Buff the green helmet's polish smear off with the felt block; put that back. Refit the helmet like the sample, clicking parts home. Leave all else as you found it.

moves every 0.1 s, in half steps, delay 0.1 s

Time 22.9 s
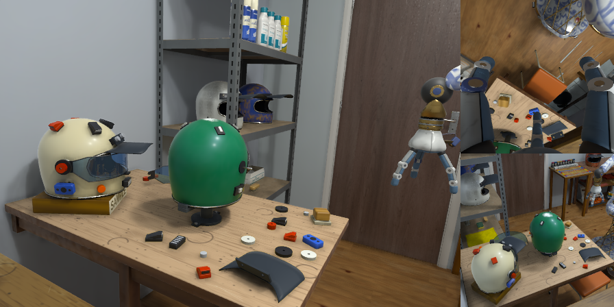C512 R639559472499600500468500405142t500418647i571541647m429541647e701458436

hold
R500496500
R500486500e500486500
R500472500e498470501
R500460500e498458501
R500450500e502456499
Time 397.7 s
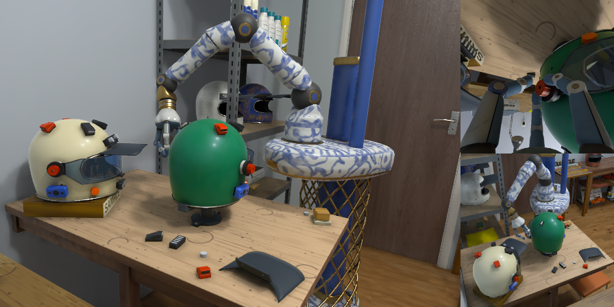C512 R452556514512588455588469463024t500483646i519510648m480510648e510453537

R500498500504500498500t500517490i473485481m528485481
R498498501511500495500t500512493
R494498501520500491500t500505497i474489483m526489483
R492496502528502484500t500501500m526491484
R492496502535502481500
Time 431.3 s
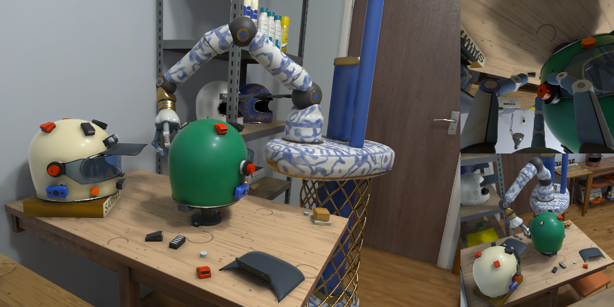C512 R451559515513587453587467464041t500474646i523514647m473518647e508458532

R510474515m501497500
R509482518m500499499
hold
hold
hold
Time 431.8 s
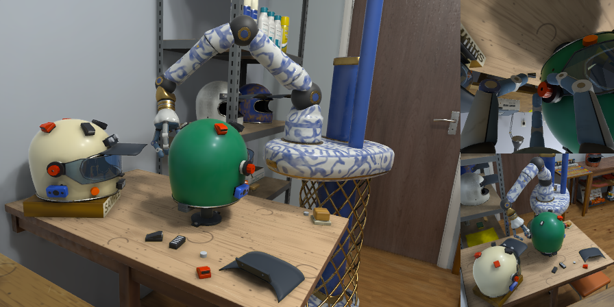C512 R451557515512588454588469463038t500474646i523514647m477513647e510456531

R505498497t500505500i495497500m505497500
R508496494t500510500i490494500m510495500
R506496495t500511500i490494500m508496500
Rt500500499i498498498m504499498
Rt500503497i489495493m512495493
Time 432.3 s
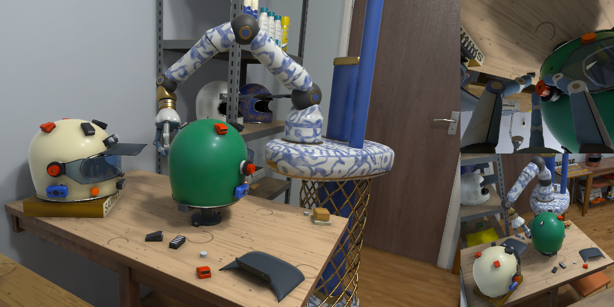C512 R452556514512588455588469463025t500482646i519510648m480509648e510455531

Rt500510492i479489485m522490486
R500498500504500498500t500517490i474486482m527487482
R498498501511500495500t500512493
R494498501520500491500t500504498m526491485
R492498502528500484500
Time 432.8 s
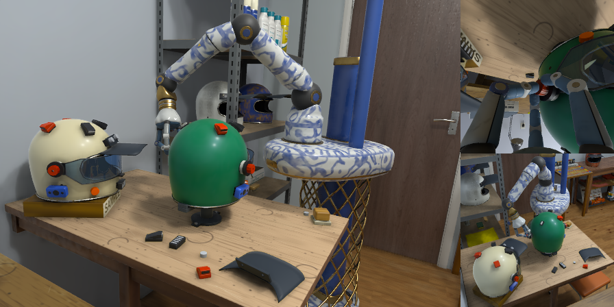C512 R453557513514589457587468462012t500496637i518505644m482504644e511455529

R492498502535500481500t500499501m525492486
R492498502539500479500i475492485
R494500501537500480500
R492500502534500484500
R495500503525500488500
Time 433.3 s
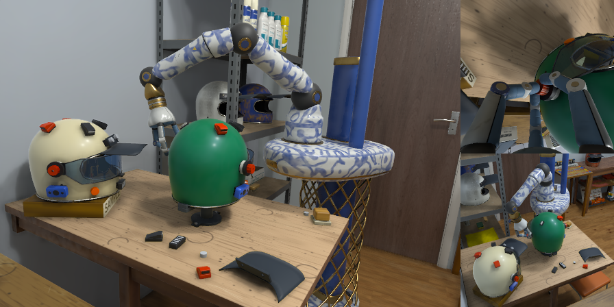C512 R453556513530594484582466453011t500496637i518502644m482505644e509465520

R495500504514500493500
hold
hold
R500500500500500500500
hold
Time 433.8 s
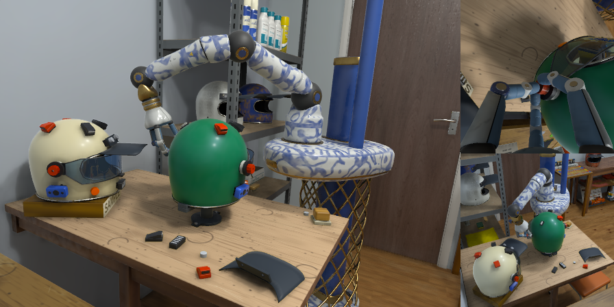C512 R453556513535594495580467449010t500496637i517500643m483505644e507470517

R499500503
hold
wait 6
R498502505502500499500
R497504508504500498500
R497504508504500498500
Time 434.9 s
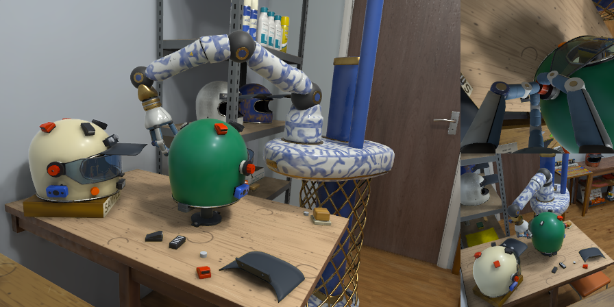C512 R453556513536593495580467449010t500496637i517499643m483505643e507470517

hold
hold
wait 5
R498500501500500500500
hold
R499500503
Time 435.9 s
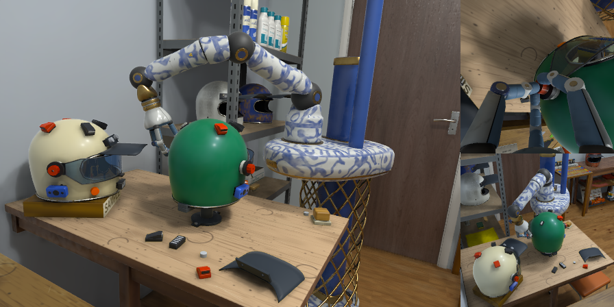C512 R453556513536593496579467449010t500496637i517499643m484505643e507471517

hold
R500500500500500500500
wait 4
R500500500
hold
hold
hold
Ri478495488m520492488
Rt500492504i487500494m512497495
Rt500483508i500507501m499505501
Rt500479508i507512504m492508504
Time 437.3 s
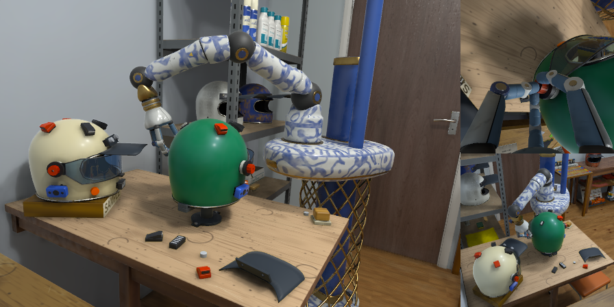C512 R453556512536593496579467449011t500494638i518497643m484503643e507471517

Ri509513504m491509504
Ri508513504m492509503
Ri502510501m496507501
Ri498505500m497508501
Rm497508501
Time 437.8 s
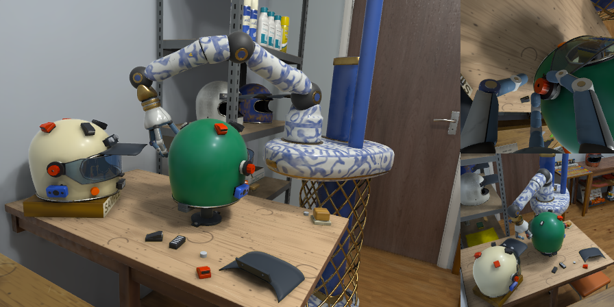C512 R453556513536593496579467449038t500473646i526511647m477510646e507471517

Ri497503500
R502500499i496503500m498508502
R497502504502500499500m498509502
R496504506i496503500
R494504507
R495502504
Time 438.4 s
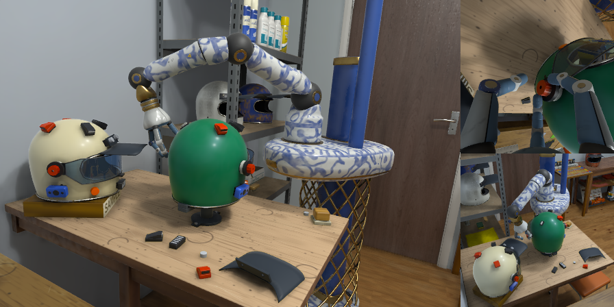C512 R452557514536593496579467448040t500473646i523515647m475515647e506472518

Ri500498499
R500498500i501498500m500502500
Ri502498500m500501500
Rm500499500
Rm501499500
Rm501498500
Rm501497499
Rm501497499
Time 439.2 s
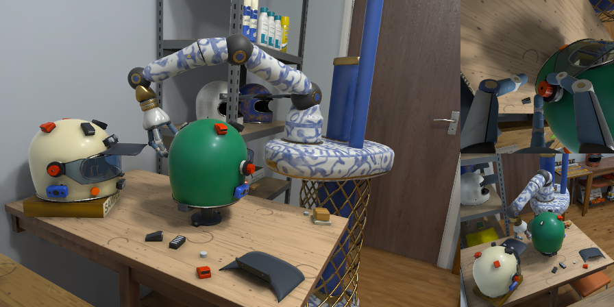C512 R451557514536593496579467448040t500473646i523513647m476516647e505472518

R501500502495500504500
R502500504485500510500
R504500503474500515500
R502500504470500516500
R502500504469500519500
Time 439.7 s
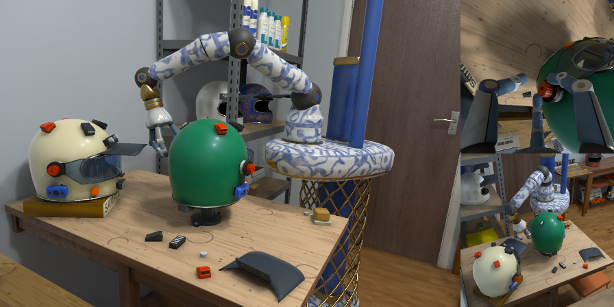C512 R451557514529594484582467453038t500473646i523513647m477514646e507467520

R504500503469500519500
R504500503469500519500
R504500503470500516500
R502500504474500515500
hold
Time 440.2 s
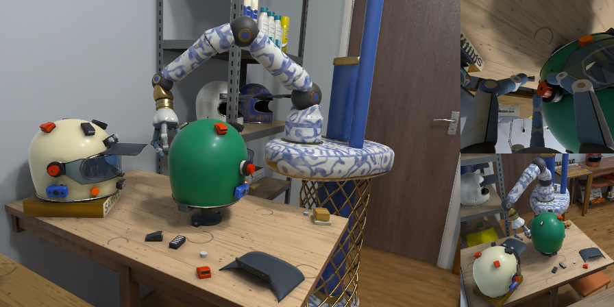C512 R452557514514590458587469462038t500473646i523513647m477514646e510457529

hold
hold
hold
R505498497t500504500i496498500m503498500
R508496494497500499500t500510500i491495500m508495500
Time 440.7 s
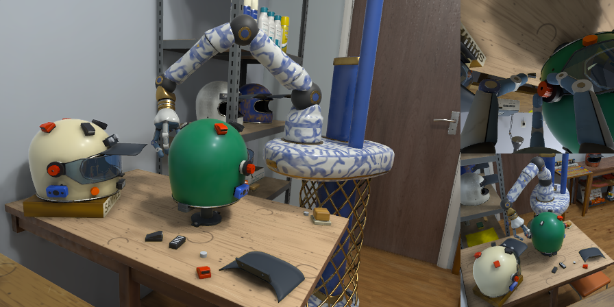C512 R452557514512589455588469463038t500473646i523513647m477514646e510456531

R506496495t500512500i489494500m510494500
Rt500502499i497499499m502499499
R502500499t500504496i489495493m510495494
Rt500511492i479489486m520490487
R500500500505500497500t500517490i472486481m527486482
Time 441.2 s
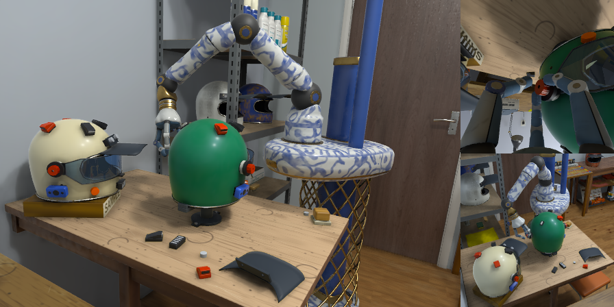C512 R453556514512588454588469464023t500484644i519509646m481509646e511455531

R498498501511500495500i473487483
R494498501520502491500t500505498m526490485
R491498500528502484500t500501500i474491484
R491498500535500481500
R491500500537500480500
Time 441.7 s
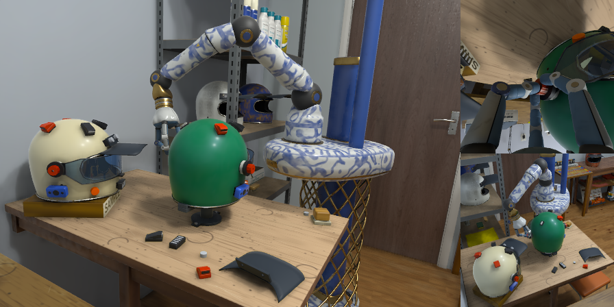C512 R453556513521593468585467458011t500496638i518503644m483505644e511458526

R494500501537500480500i473493484m524490485
R494502501535500481500
R495502503527500487500i472494484
R495504504518500491500i472495484
Ri474493484
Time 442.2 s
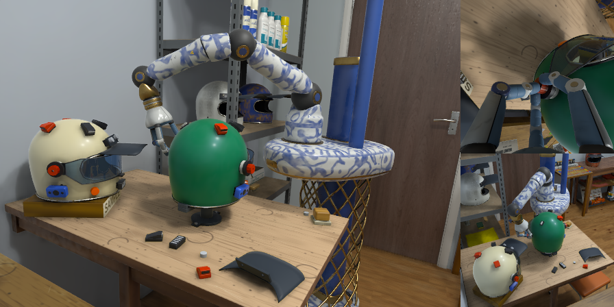C512 R453556513535593494580467449010t500496638i518502644m483506644e507469518

hold
hold
Rm524490486
Ri475494485
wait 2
Ri487496494m513495494
R498508505i499500500m501500500
Rt500499500i501501500m499500500
R498506505t500498501i501501500m499500500
R498504505t500497501i501500500m499500500
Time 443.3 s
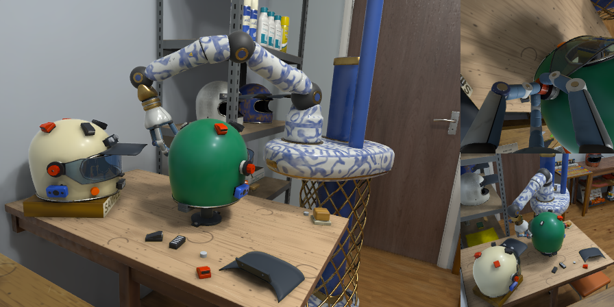C512 R453556513536593495579467448013t500497637i519503645m481507644e507471517

R495502504t500496501i502501500m499501500
R494502505t500488504i504505501m496504501
R494500505t500485506i503507501m495506501
Rt500486506i502507501m496506501
R498500501t500490504i501505501m499503501
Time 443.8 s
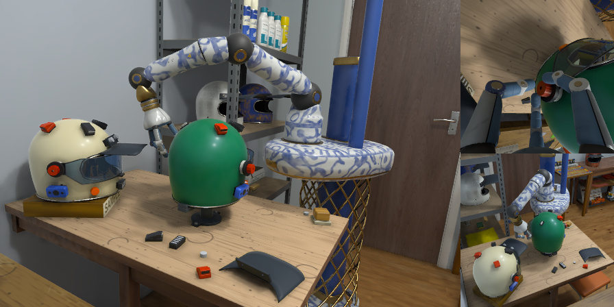C512 R452557514536593496579467448027t500485642i522507645m477511645e506472518

Rt500494502i501504501m501500501
hold
Rt500498501
Rm501500500
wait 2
R503500501487500506500t500501500i499500500m501500500
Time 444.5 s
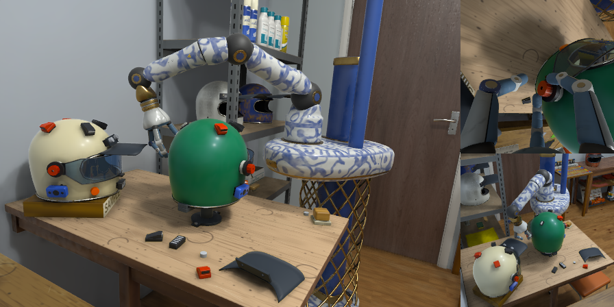C512 R451557514536593496579467448038t500473646i523513646m476513646e506472518

R505500502476500514500t500505498i493496497m507496497
R506498504472500516500t500502500i498499500m502499500
R505498502472500516500t500504499i495497498m505497498
R505500502470500516500t500508497i490494496m512494495
R506498504471500518500t500511495i486492493m515492493
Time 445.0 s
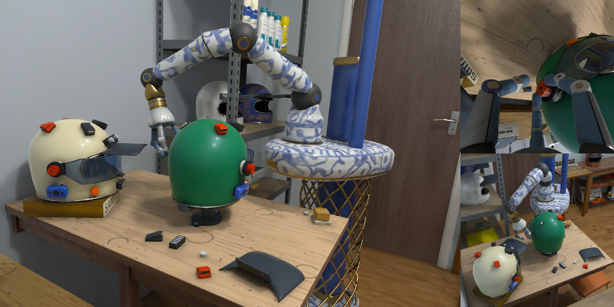C512 R452557514525594476583466456029t500478646i519511645m480511645e509463522

R506498504473500517500t500496502i503503502m499503502
R504500503474500515500i505505503
R503500501482500509500i506506504m499506502
Ri504504502m500505501
hold
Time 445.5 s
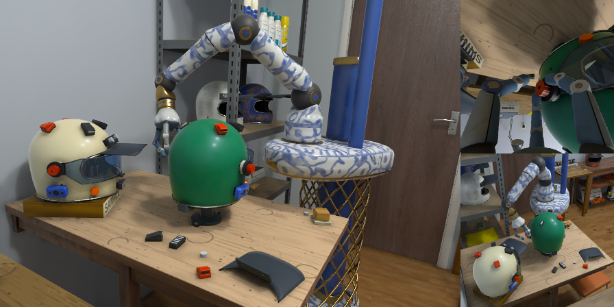C512 R453557514514589457587468462033t500476647i521512647m478511647e511455530

Ri502504501
Rt500503500i498500501m504501500
Rt500509500i492496500m509497500
R504500498t500505499i495498498m505499498
R504500498t500510494i484492491m517492491
Rt500518488i473486480m529486480
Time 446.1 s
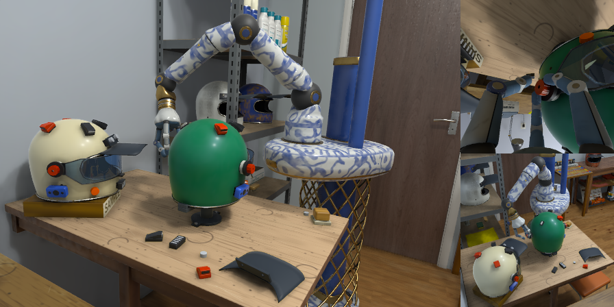C512 R453556514514589456587468463025t500482647i519509648m480509648e511455530

Rt500524484i465482472m537482471
Rt500516490m536484473
Rt500508495i466487475
R495500504503500501500t500507496m535487474
R495500503506500499500
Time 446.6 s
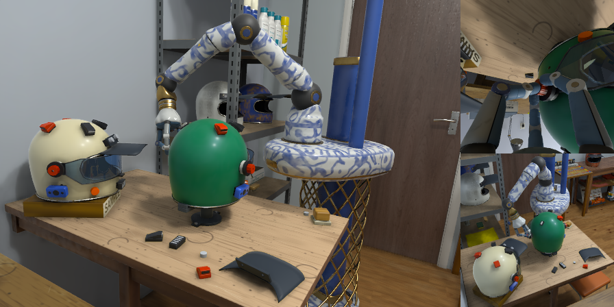C512 R454556513514589456587468463011t500497637i517503644m482503644e511455530

R495500503511500495500
R494500501520500491500t500507495
R494498501529500486500i466489475
R494500501532500483500i466490476
R494500501535500481500m535488475
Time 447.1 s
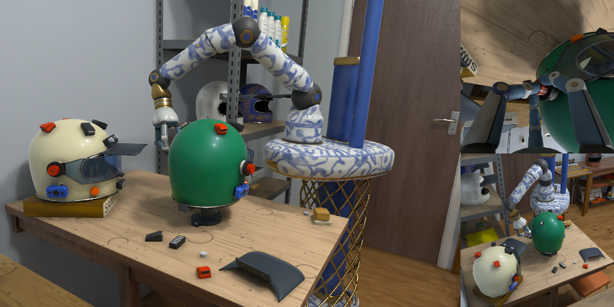C512 R454556513522593471585467458010t500497638i517502644m482504644e511458525

R494500501537500480500
R493498499537500480500m536489475
R494498501537500480500i465491475
R494500501536500483500t500505497i464492474
R496500500535500481500i463492473m534489477
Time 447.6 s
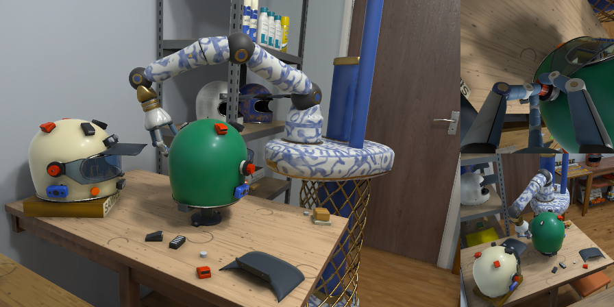C512 R453556513539592500579467448009t500498637i518502644m483503643e506471517

R496504502533500482500i465495476m535488475
R499502503527500487500t500505496i468492476m533487476
R500502504518500491500i468492476
Rm532487477
Ri475497483
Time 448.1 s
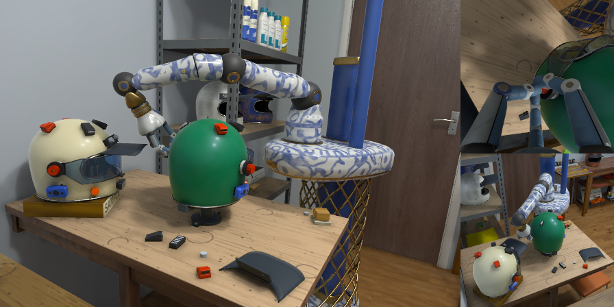C512 R452557512549585519575470442002t500500635i511495639m486504643e501487516

R505498511t500503499m529486478
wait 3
Rt500502499i476497484m528487479
Ri477498485m527487480
Ri484495489m521490486
R506500513t500501500i494499497m508496496
Rt500499500i500501500m500501500
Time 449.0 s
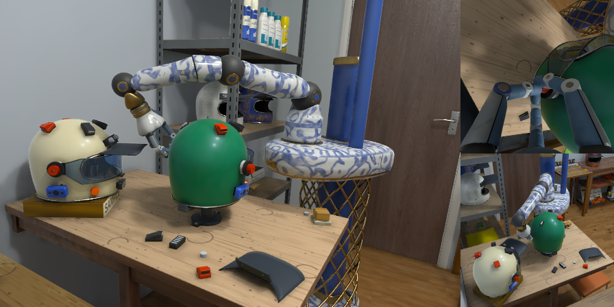C512 R452557512549585519575470442002t500500635i511495640m487504643e500488516

Rt500499500i501501500m499501500
Rt500498500i501501500m500501500
R503504507502500499500t500497501i501501500m501500500
Rt500488505i505507502m497504501
Rt500481509i508511504m493508503
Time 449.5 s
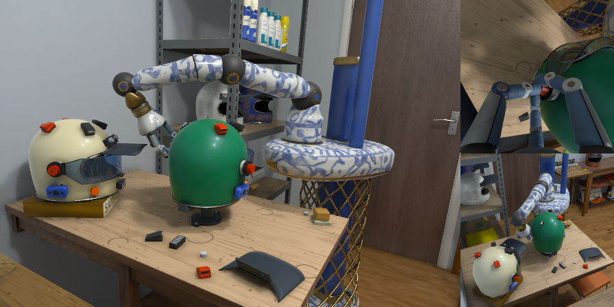C512 R453556513549585519575470441008t500498635i514496641m481506643e500488516

R500502504t500481508i508513504m492510503
R495500504t500487506i509510504m493510503
R493500503t500493503i504508502m494509502
Rt500496502
Ri500503501m497505501
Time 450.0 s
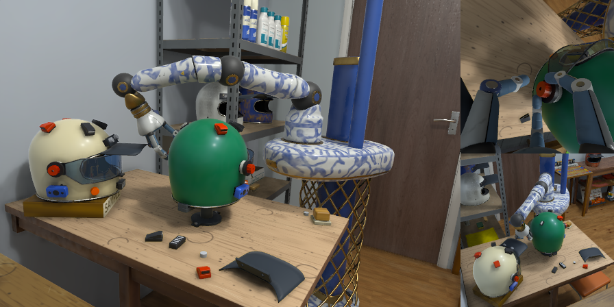C512 R452557514549585519575470441039t500476645i524511646m473516647e500489517

hold
Rm500502500
Rt500499500m501501500
Rm502500500
Rm503499500
Rm503498500
R499498503500502500500t500501500i498499500m503497499
R496486506499504503500m506496499
R490468511501510506500m506496499
